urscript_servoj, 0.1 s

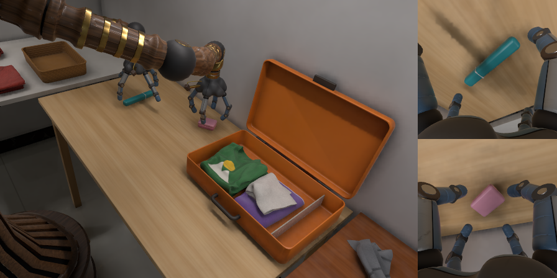R joints 51 69 -98 66 73 -75 7, 766 -450 74, 0 0 -100, 98 20 0, 110, tips 0 -65 179, 64 0 179, 0 64 179, -64 0 179. L joints 6 62 -86 59 64 -79 42, 749 -68 59, 0 0 -100, -98 22 0, 192, tips 0 106 179, 146 0 157, 0 -106 179, -146 0 157. Torso joints 431. Base. Camera -288 -1009 850, 70 36 -61, 51 -85 8
servoj([0.8875, 1.2027, -1.7094, 1.1509, 1.2772, -1.3008, 0.1265]) # right
rq_move(112) # right
set_thumb([0.000, -0.065, 0.179]) # right
set_index([0.064, 0.000, 0.179]) # right
set_middle([0.000, 0.064, 0.179]) # right
set_ring([-0.064, 0.000, 0.179]) # right
servoj([0.0985, 1.0831, -1.4967, 1.0211, 1.1104, -1.3770, 0.7321]) # left
rq_move(5) # left
set_thumb([0.000, 0.106, 0.179]) # left
set_index([0.146, 0.000, 0.157]) # left
set_middle([0.000, -0.106, 0.179]) # left
set_ring([-0.146, 0.000, 0.157]) # left
set_torso([0.431])
set_base([0.000, 0.000, 0.0000])

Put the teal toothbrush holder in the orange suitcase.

servoj([0.8871, 1.2019, -1.7079, 1.1486, 1.2769, -1.3013, 0.1331]) # right
set_index([0.065, 0.000, 0.179]) # right
set_middle([0.000, 0.065, 0.178]) # right
servoj([0.0973, 1.0824, -1.4965, 1.0178, 1.1101, -1.3751, 0.7303]) # left
rq_move(4) # left
set_base([0.000, 0.000, 0.0002])
